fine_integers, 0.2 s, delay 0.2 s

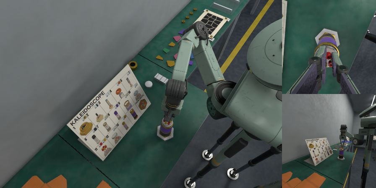R 401 166 178, 0 0 -100, -97 -26 0, 9. Base. Camera 232 575 1088, 34 -40 -85, -80 -60 -3
40121,16619,17837,24901,-19150,-21,882,0,0,0

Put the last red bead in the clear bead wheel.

40110,16641,17805,24906,-19150,-35,1798,5,-1,0
